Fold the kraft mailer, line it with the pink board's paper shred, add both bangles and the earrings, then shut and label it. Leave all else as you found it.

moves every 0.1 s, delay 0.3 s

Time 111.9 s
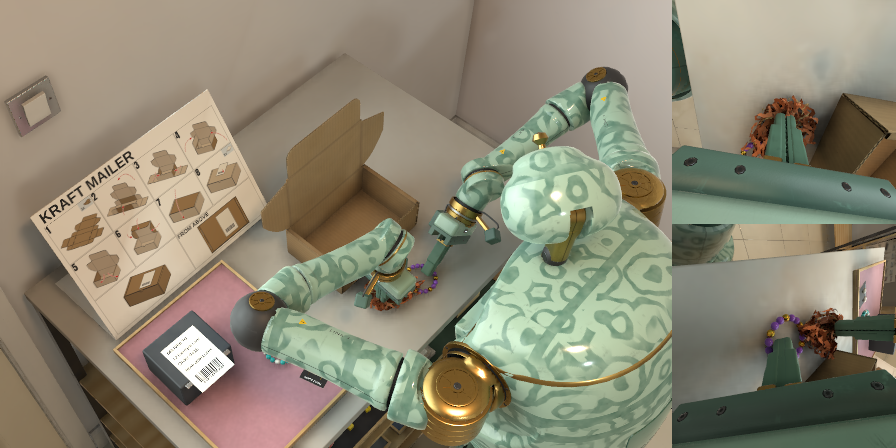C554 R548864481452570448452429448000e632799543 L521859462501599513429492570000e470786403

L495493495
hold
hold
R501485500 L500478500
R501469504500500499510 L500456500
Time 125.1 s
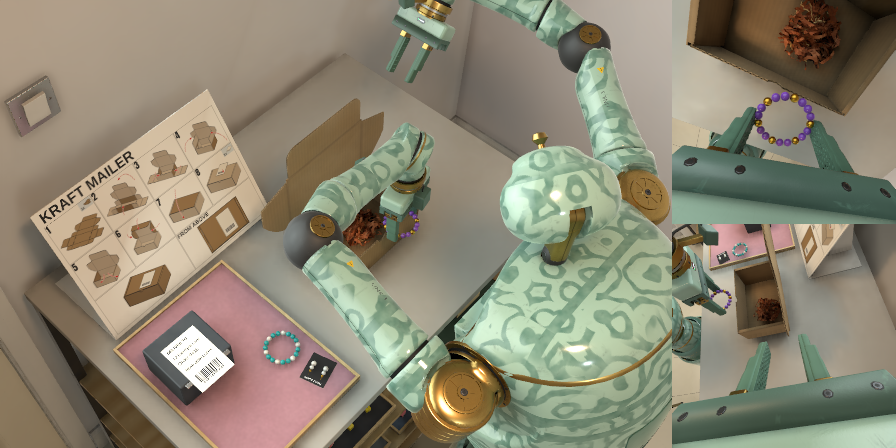C554 R534802557457576452426500567036e616769541 L530838496501600499546501589068e495770436

L480517524501489501500
L490533512501495501500
L496541505
L499542501
L501535499501500500500
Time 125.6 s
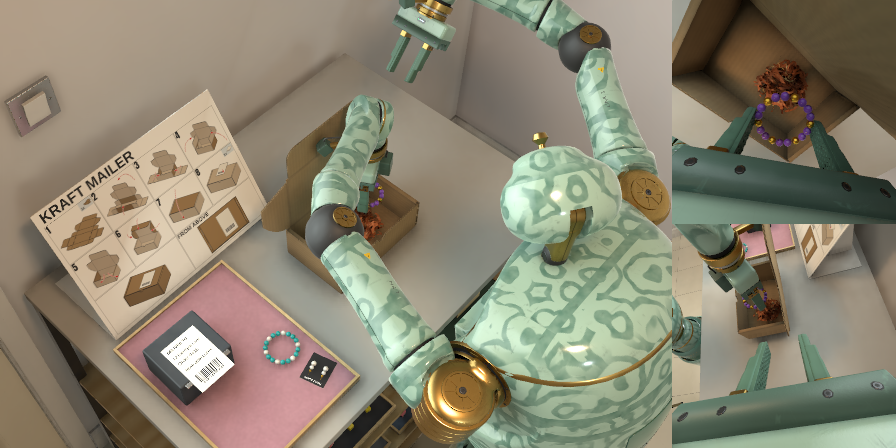C554 R534802557457576452426500567036e616769541 L516843512501600499523501597068e503779443

L501526500
L500514500
hold
hold
hold
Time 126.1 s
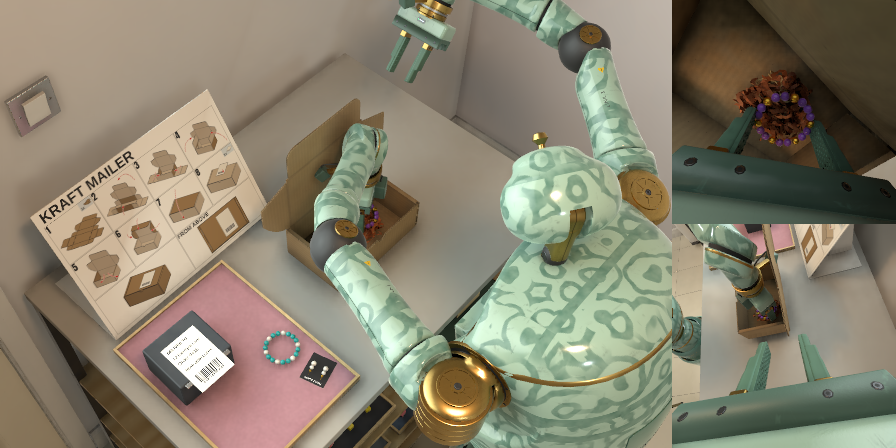C554 R534802557457576452426500567036e616769541 L516862513500600500522500598068e504789444

hold
L501499499500500500516
hold
hold
hold
L500499500
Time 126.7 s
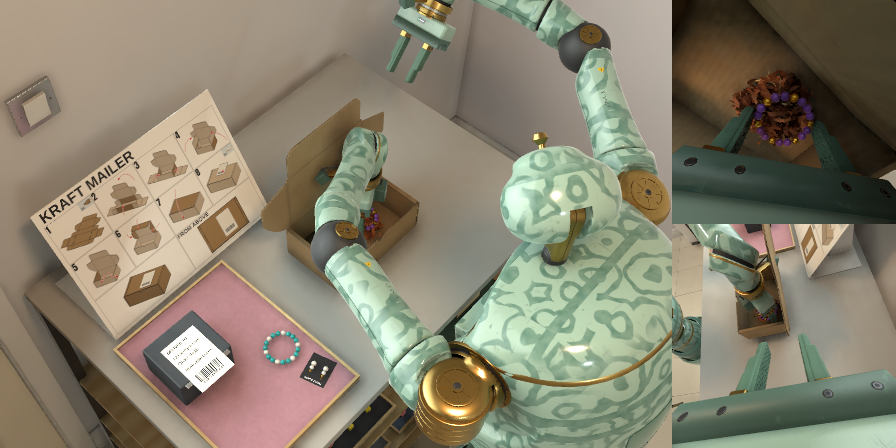C554 R534802557457576452426500567036e616769541 L516862513500600500522500598084e503789444

L500494500
L500486499
L500469499
L500455499
L498452496500499500500
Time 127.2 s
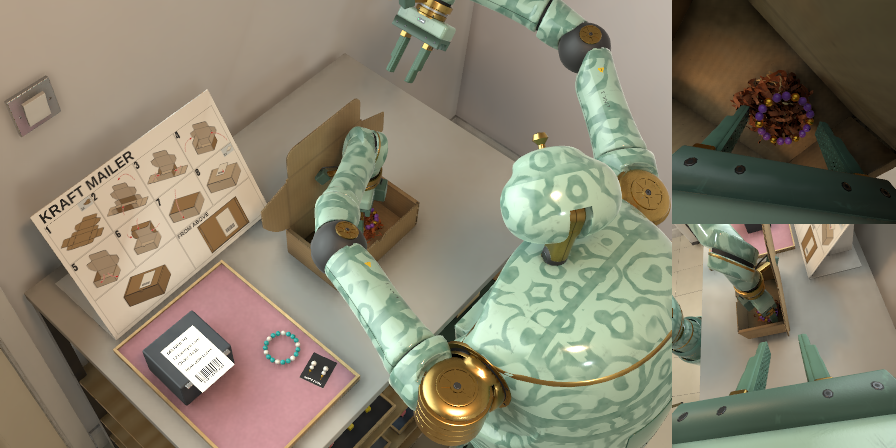C554 R534802557457576452426500567036e616769541 L516860513500600500522500598084e503787444

L495457490
L487474475499497500500
L479491460499494500503
L475499453500493500500
L475500452500494500500e462496457
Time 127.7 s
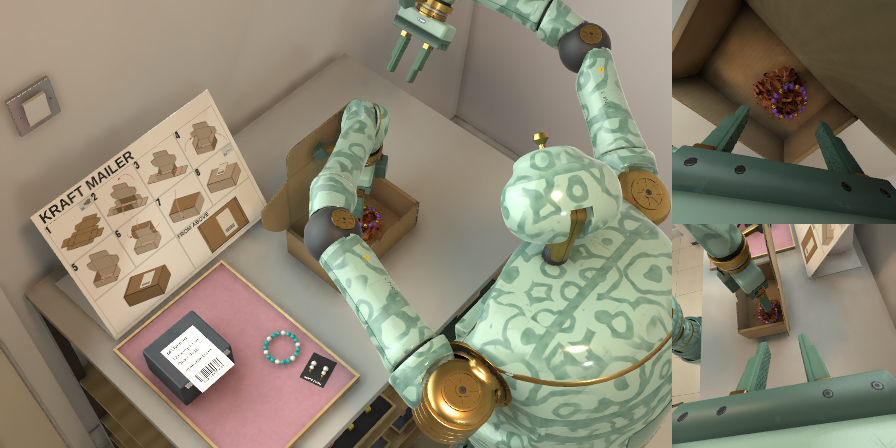C554 R534802557457576452426500567036e616769541 L514838510500600501521499598084e497772438

L476499452499494500500
L476500452499493500500
L475500451499493499500
L475499452499494499503
L475500452499494500500
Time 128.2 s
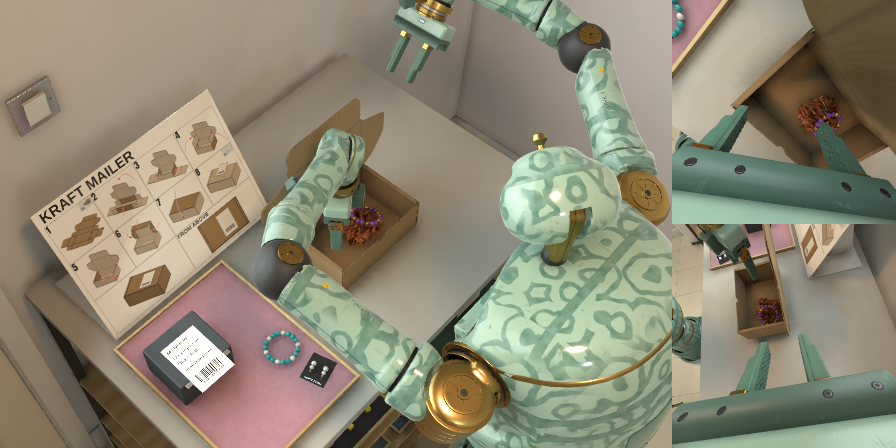C554 R534802557457576452426500567036e616769541 L501837485500600501509499600087e478769414

L475500452499493500500
L476500452499493500500
L475500452499494500500
L475500452499494500500
L477500455499494500503
